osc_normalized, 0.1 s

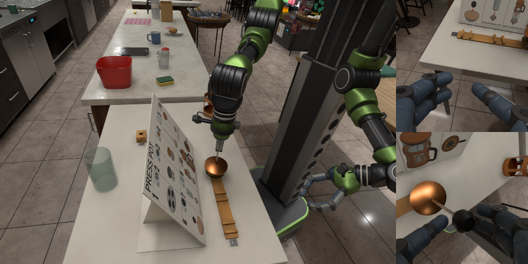R 535 103 193, -34 -47 -82, -48 -66 58, 35, tips 0 -26 145, 12 26 147, -12 26 147. L 377 370 91, 80 -19 -57, -24 -97 0, 24, tips 0 21 146, 12 -20 147, -12 -20 146. Base. Camera 885 546 642, -41 -67 -62, -88 48 5

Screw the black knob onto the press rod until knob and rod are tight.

[-0.004, 0.005, -0.001, 0.000, 0.001, 0.236, 0.42, 0.000, 0.000, 0.000, 0.000, 0.000, 0.000, 0.000, 0.000, 0.000, 0.000, 0.000, 0.000, 0.000, 0.000, 0.000, 0.62, 0.000, 0.000, 0.000, 0.000, 0.000, 0.000, 0.000, 0.000, 0.000, 0.000, 0.000, 0.000]
